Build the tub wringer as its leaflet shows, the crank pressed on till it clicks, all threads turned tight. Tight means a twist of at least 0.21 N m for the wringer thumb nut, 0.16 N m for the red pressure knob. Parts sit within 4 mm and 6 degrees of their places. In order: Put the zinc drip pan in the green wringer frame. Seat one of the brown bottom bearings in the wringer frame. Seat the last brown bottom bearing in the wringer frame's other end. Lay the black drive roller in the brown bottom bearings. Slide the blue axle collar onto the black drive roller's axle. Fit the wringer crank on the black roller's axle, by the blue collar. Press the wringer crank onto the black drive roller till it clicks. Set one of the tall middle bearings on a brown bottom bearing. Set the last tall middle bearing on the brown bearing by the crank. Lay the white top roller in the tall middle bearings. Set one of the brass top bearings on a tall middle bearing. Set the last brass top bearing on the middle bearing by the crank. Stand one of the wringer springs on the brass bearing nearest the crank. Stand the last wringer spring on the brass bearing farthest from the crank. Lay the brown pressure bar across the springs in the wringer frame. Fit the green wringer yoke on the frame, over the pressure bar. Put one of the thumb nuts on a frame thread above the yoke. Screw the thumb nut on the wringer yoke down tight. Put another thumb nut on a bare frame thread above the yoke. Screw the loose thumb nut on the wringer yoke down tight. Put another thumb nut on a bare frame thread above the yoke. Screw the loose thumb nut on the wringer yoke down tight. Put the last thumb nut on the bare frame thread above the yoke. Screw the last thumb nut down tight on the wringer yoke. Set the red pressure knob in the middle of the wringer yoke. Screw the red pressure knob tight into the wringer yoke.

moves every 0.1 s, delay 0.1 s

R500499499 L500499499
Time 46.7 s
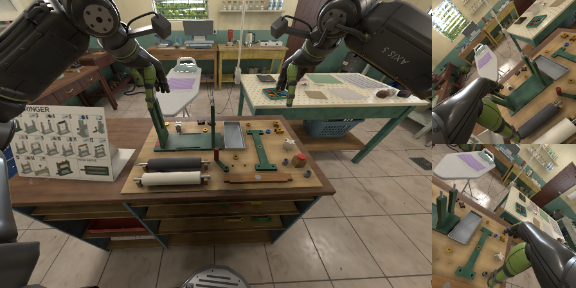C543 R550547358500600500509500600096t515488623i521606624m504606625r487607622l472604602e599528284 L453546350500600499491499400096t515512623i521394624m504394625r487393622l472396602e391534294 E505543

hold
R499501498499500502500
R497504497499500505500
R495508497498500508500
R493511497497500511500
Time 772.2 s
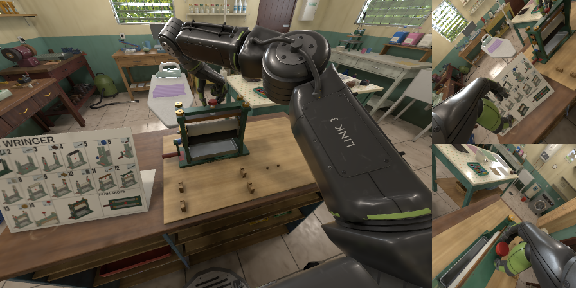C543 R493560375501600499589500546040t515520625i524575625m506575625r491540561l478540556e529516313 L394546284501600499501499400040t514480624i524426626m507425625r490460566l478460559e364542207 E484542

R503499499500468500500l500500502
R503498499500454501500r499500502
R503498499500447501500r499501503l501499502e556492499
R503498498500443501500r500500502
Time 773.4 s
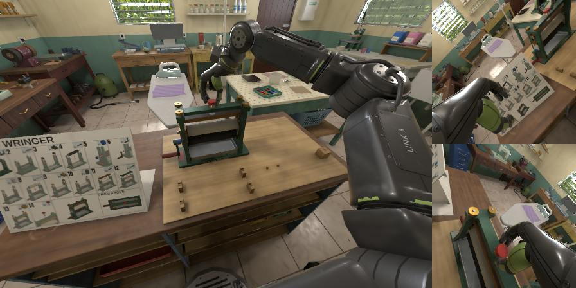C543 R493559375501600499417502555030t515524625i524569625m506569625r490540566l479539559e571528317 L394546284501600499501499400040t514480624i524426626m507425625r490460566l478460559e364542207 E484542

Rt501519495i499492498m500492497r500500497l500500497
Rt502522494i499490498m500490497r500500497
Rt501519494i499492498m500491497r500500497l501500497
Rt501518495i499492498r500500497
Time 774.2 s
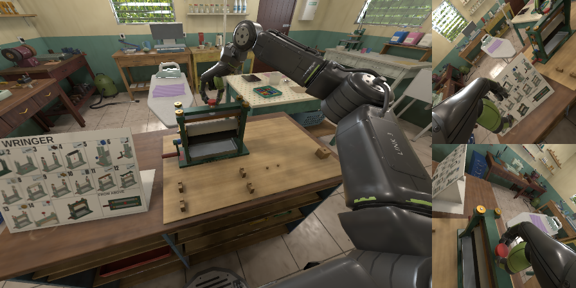C543 R493560375501600499411501545026t515526624i523567625m506568625r490540559l479540554e569533319 L394546284501600499501499400040t514480624i524426626m507425625r490460566l478460559e364542207 E484542

Rt500511497i500496499m500495498l500501498
Rt500509498m500496499
Ri499497499r499501499l500501499
Rl500501499
R501499499500501500500i499496499r500501499
R501499499500516500500m500495498r500502499
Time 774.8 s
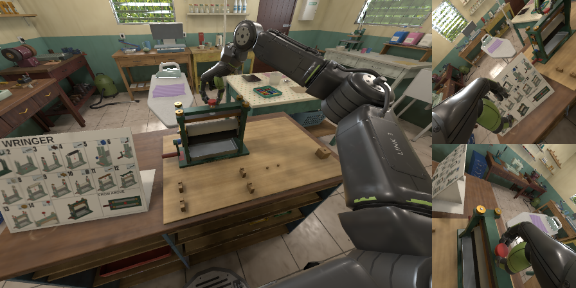C543 R493560375501600499411502545027t515526624i524568625m506568625r490541557l478541552e570533319 L394546284501600499501499400040t514480624i524426626m507425625r490460566l478460559e364542207 E484542

R501499498500535500500t500510498
R501500498500546500500
R501500498500550500500m500494498
R500500498500552500500t502509498
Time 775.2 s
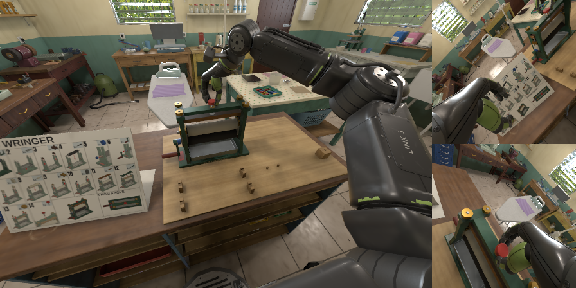C543 R493560374501600499438502578027t514527624i524568625m506569625r490543556l478542551e572528317 L394546284501600499501499400040t514480624i524426626m507425625r490460566l478460559e364542207 E484542

R500500499500555500500e466476499
R500500499500558499500
R500500499500559499500
R500501499500559499500e439494500
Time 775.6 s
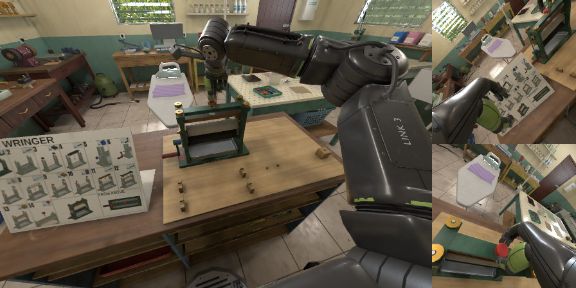C543 R493560375500600499514501599027t515527624i524568625m506569625r490543556l478542551e559519317 L394546284501600499501499400040t514480624i524426626m507425625r490460566l478460559e364542207 E484542

R500501499499556499500
R500500499499552499500t502508498m500494499
R501501498499534500500t501503500i500498500m500498500
R501501497500514500500t500499500i500501500m500501500
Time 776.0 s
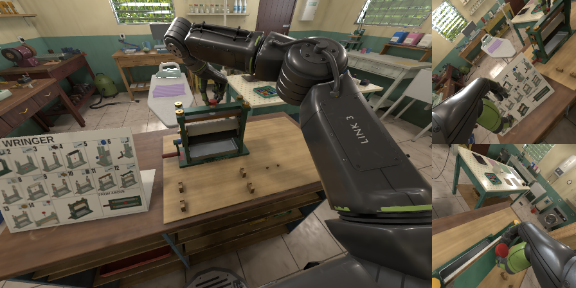C543 R493559375501600499582500557027t514526624i524568625m506569625r490543556l478542551e534519316 L394546284501600499501499400040t514480624i524426626m507425625r490460566l478460559e364542207 E484542

Rt500497500i500503500m500503500
Rt500495500i500505500m500504500
R501500498499500500500
Rt500496500
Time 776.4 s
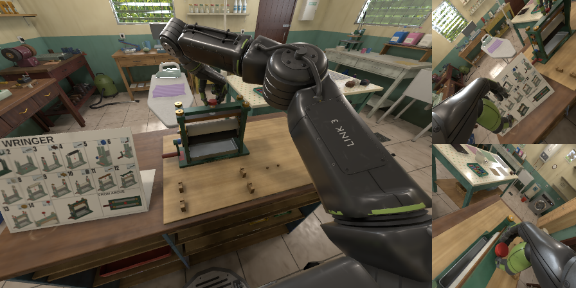C543 R493560375501600499588500547033t514524624i524571625m506572625r490543556l478542551e531520316 L394546284501600499501499400040t514480624i524426626m507425625r490460566l478460559e364542207 E484542

Rr500499502l501498503
R501499499500499500500t501499500r500498506l501498505
R502499499500484500500r500499504l500499504
R502499499500464501500r500497504l500499502e540489502
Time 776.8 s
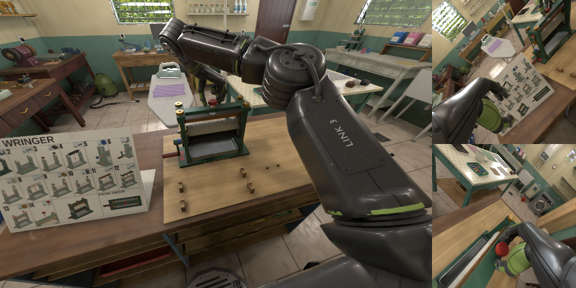C543 R493560375501600499588500547038t514520624i524573625m506573625r490542559l479540554e530520316 L394546284501600499501499400040t514480624i524426626m507425625r490460566l478460559e364542207 E484542

R503498499500452501500r500498503l500500502
R504498498500445501500r500498503
R502498498500442501500r500500502e556506500
R502498499500441501500r500500502l500500502
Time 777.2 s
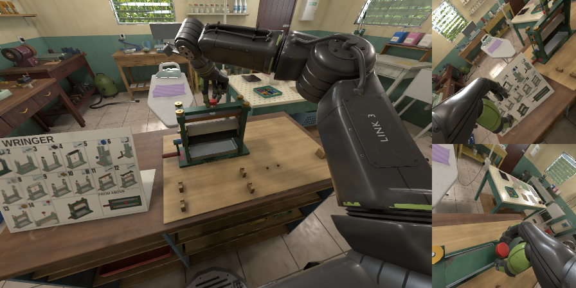C543 R493560375501600499542501591038t515520624i524573625m506574625r490539563l478539557e551518317 L394546284501600499501499400040t514480624i524426626m507425625r490460566l478460559e364542207 E484542

R501498499500442501500
R502499500500446501500r500501501e532521501
R502499500500449501500t500505500i500495500m500495500r500501501l501500501
R502498501500450501500
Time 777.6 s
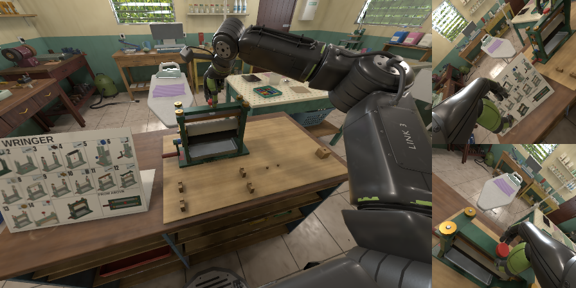C543 R493560374502600499460502591038t515520624i524573625m506574625r490539565l478539559e569525317 L394546284501600499501499400040t514480624i524426626m507425625r490460566l478460559e364542207 E484542

R502499501500451501500t500505500i500495500m500495500
R502499500500465501500t500501500i499500500m500499500
Rt501508498i499496499m500496498r500500499l500500499e494510505
R501499498500511500500t501517495i499492498m500493497r500500497l500500497
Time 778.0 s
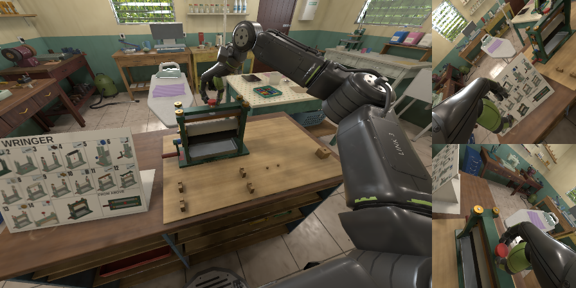C543 R493560375501600499412502547029t515524624i524569625m506569626r490540566l479539559e570533319 L394546284501600499501499400040t514480624i524426626m507425625r490460566l478460559e364542206 E484542

R501499498500534500500t501519494i499490497m500491496
R501499498500546500500t502519495i499490498m500490497r500500497
R500499498500550500500r500500497l501501498
R500499498500552500500t503517496l501501498
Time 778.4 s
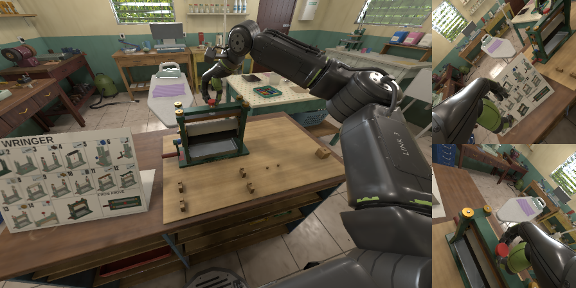C543 R493560374501600499436502577026t514527624i524568625m506569625r490540563l479539557e571530318 L394546284501600499501499400040t514480624i524426626m507425625r490460566l478460559e364542206 E484542

R500500499500555500500t503515496i499491498m500490497r500500497l501501498e468478500
R500500499500558499500t503513497i499492498m500492498r500500497l500500498
R500500499500559499500t503511497i499494498m500493498l500500498e446480499
R500500499500559499500t502509498i499495499m499494499r500501498l500500498
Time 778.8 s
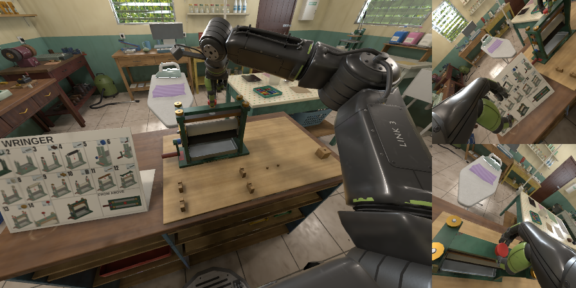C543 R493560375500600499512501599026t514527624i524568625m507569625r490540559l479541554e560522318 L394546284501600499501499400040t514480624i524426626m507425625r490460566l478460559e364542207 E484542

R500500499500556499500t503508498m499495498l500501498
R500501499499553499500t502507498i499496499
R500501498499536499500t501503499i500498499m500498499l500500501
R500500498499516499500t500499500i500501500m501500500r500499501
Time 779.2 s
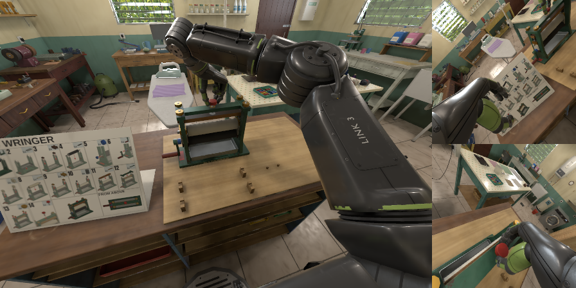C543 R493560375500600499581500558027t514526624i524568625m506568625r491541558l479541552e536520317 L394546284501600499501499400040t514480624i524426626m507425625r490460566l478460559e364542207 E484542

Rt500497500i500502500m501502500
Rt500495500i500504500m500504500
R501500498500500500500i500504500m500504500
hold
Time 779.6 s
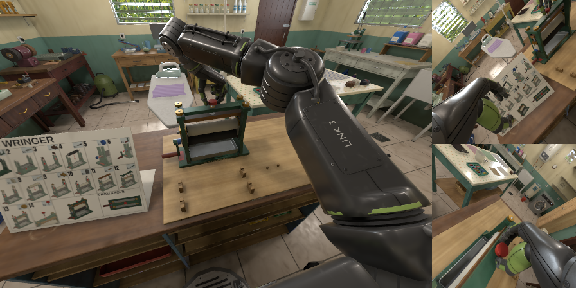C543 R493560375501600499589500546032t514524624i524571625m506572625r491540558l479541553e530522316 L394546284501600499501499400040t514480624i524426626m507425625r490460566l478460559e364542207 E484542

Rt501498500i500501500m500501500r500500502l500499502
R502499499500499500500r500500503l500499504
R502499499500485501500r500499503e516493501
R502499499500466501500t500499501r500500502l500499504
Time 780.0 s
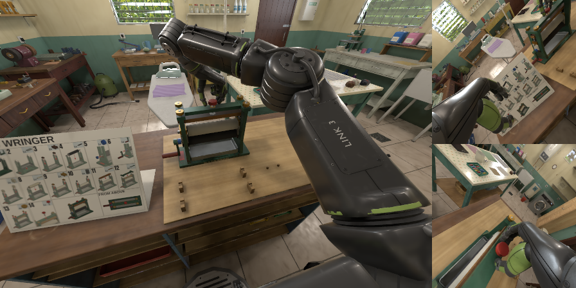C543 R493560375501600499588500547038t515521624i524574625m506574625r491540560l478540555e531522317 L394546284501600499501499400040t514480624i524426626m507425625r490460566l478460559e364542207 E484542

R504498498500453501500r500500502
R503498498500446501500r500500502l500500502e556498501
R502498499500443501500r500500502l501500501
R502498499500442500500
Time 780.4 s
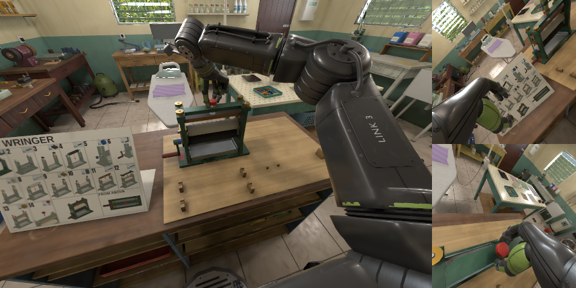C543 R493560375501600499544501590039t515520625i524574625m506574625r491539563l478539559e551519317 L394546284501600499501499400040t514480624i524426626m507425625r490460566l478460559e364542207 E484542

R502499499500443500500r499500502e543517499
R502499500500445501500r499501501
R502499500500448502500t500506500i500495500m500495500r500501501
R502499501500450501500r500501501
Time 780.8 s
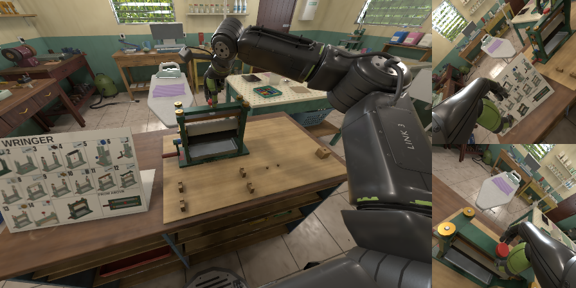C543 R493560374502600499461502592039t515520625i524574625m506574625r490539565l479539559e569525317 L394546284501600499501499400040t514480624i524426626m507425625r490460566l478460559e364542207 E484542

R502499501500451501500t500506500i500495500m500495500
R501499500500463501500t500503499i499499500m500499499e493512506
R501499499500483501500t501510497i499497499m500496498r500500498l500500498
R501499499500509500500t501516495i499494498m500494497r500500497
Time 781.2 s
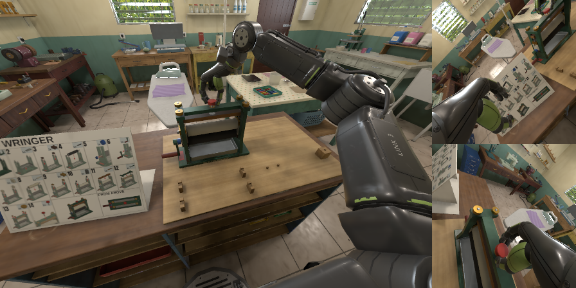C543 R493560375501600499412501548029t515525625i524569625m506569625r490540566l479539559e570534319 L394546284501600499501499400040t514480624i524426626m507425625r490460566l478460559e364542206 E484542

R501499499500532500500t501517495i499493498m500493498l501500497
R501499498500545500500t502519495i499492498m500492498r500500497
R500499498500550500500t502519495r500500497l501501497e493477494
R500499499500552500500i499490498m499489497
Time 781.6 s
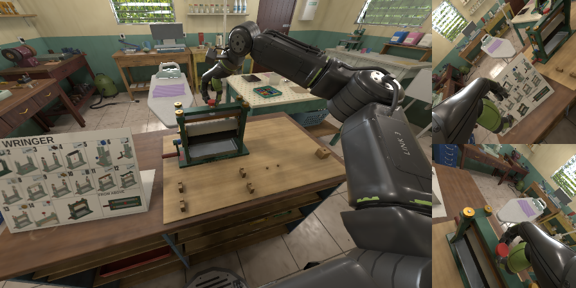C543 R493560374501600499435502576026t515527624i524568625m507569625r490540563l479539556e572530318 L394546284501600499501499400040t514480624i524426626m507425625r490460566l478460559e364542207 E484542

R500500499500555500500m499490497r500500497l500500498
R500500499500557499500t502516495i499491498l500500498e457480501
R500500499499559499500t502514496i499492498m500492497r500501497l500500498
R500500499500559499500t502513497i499493499m500493498l500501498
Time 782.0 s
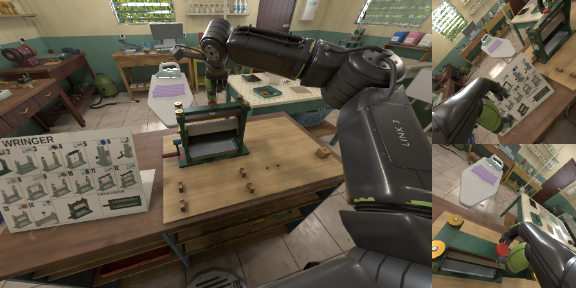C543 R493560375500600499509501600026t514528624i524568625m506569625r490540559l479540554e560520317 L394546284501600499501499400040t514480624i524426626m507425625r490460566l478460559e364542207 E484542

R500500499500556499500t502512497i499494499e439499498
R501500499499554499500r499501499l500501499
R501500498499539499500t503511497i499495498m500494498l500501499
R501501498500518500500t503510498r500501499
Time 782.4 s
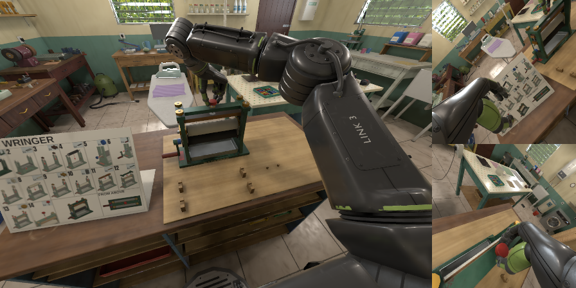C543 R493560375500600499580500560026t514527624i524568625m506569625r490541557l479541552e536519317 L394546284501600499501499400040t514480624i524426626m507425625r490460566l478460559e364542207 E484542

Rt502509498i499495499r500501499
R501500497499500500500t502511497i499494499
Rt502514496i499493498m500493498r500501499
Rt501513497i499493498
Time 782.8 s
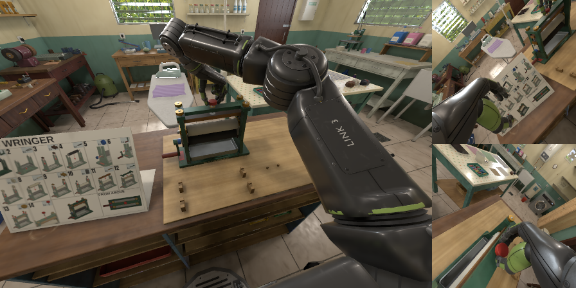C543 R493560375500600500588500547027t515527624i524569625m506569625r490542556l478541551e531521316 L394546284501600499501499400040t514480624i524426626m507425625r490460566l478460559e364542207 E484542

Rt501506499i500497499m500497499
R501499499t500499500i500500501m499500500r500499500
R501499499500488500500t500497500i500502500m500502500
R501499499500468501500t500495500i500504500m500504500e536491503
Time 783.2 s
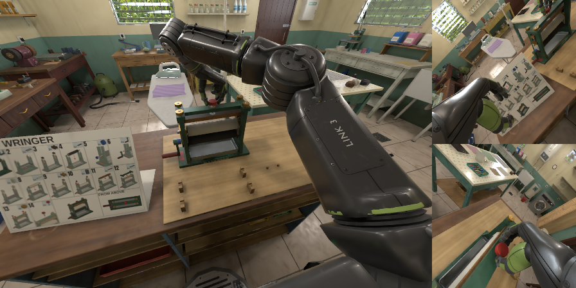C543 R493560375501600499588500547028t516527624i524570625m506570625r490543556l478541551e530521316 L394546284501600499501499400040t514480624i524426626m507425625r490460566l478460559e364542207 E484542

R502499499500454501500
R504498498500447501500
R503498498500443501500t500498500m500499500r500499502l500499502e556504500
R502498499500441501500t500498500m500499500r500499506l500499503
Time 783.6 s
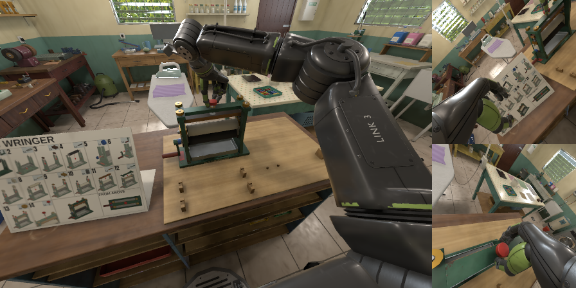C543 R493560375501600499546501589036t515522624i524573625m506574625r490542556l478541551e550519317 L394546284501600499501499400040t514480624i524426626m507425625r490460566l478460559e364542207 E484542

R502498499500442501500m500500501r500499505l500498506
R502499500500445501500m500501500e534520500
R503499501500448501500r500500502l500500503
R503499501500450501500t500499500r500500502l501500502
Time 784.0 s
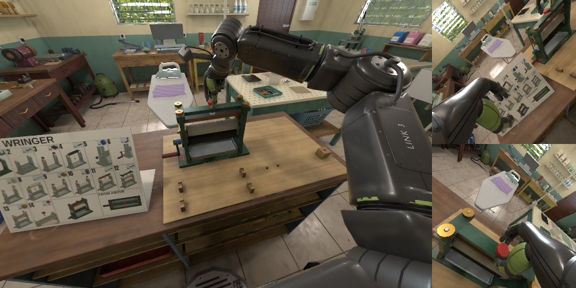C543 R493560374501600499463502593038t515521624i524573625m506574625r490540561l478539556e569525317 L394546284501600499501499400040t514480624i524426626m507425625r490460566l478460559e364542207 E484542

R502499501500451501500
R502498501500451501500t500504500i500495500m500496500r500500504l501499502
R501499501500448500500e468525513
R501500500500455501500i500495500m500496500l500500501
